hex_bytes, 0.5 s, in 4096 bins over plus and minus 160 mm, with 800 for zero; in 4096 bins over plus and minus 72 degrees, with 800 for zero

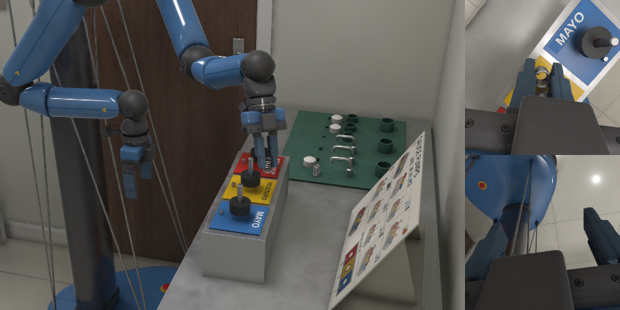R -240 833 1404, 0 100 0, -25 0 -97, 94. L 87 693 1268, 11 91 -39, -96 0 -27, 19. Base. Camera 925, 0 47 88, 100 -1 0

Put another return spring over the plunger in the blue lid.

800800800800800800000AF1B4A7267867FA923FFF800800800
